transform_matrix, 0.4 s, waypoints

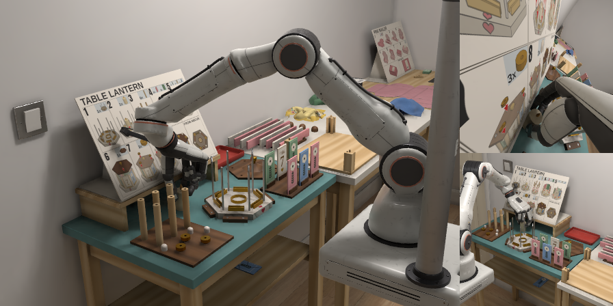R 677 112 55, 4 1 -100, 6 -100 0, 33, tips 21 37 176, 33 91 178, 9 92 178, -14 57 87, -29 56 78. Base. Camera -338 1160 720, 58 -73 -35, -79 -61 -3
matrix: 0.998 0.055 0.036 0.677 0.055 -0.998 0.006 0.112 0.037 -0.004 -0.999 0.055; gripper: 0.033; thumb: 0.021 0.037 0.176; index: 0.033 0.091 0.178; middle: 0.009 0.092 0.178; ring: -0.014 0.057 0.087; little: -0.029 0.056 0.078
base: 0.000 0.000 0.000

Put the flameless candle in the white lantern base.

matrix: 0.997 0.068 0.042 0.677 0.068 -0.998 0.004 0.112 0.042 -0.001 -0.999 0.063; gripper: 0.018; thumb: 0.022 0.045 0.175; index: 0.033 0.087 0.177; middle: 0.009 0.087 0.177; ring: -0.014 0.057 0.086; little: -0.028 0.055 0.080
base: 0.000 0.000 -0.001
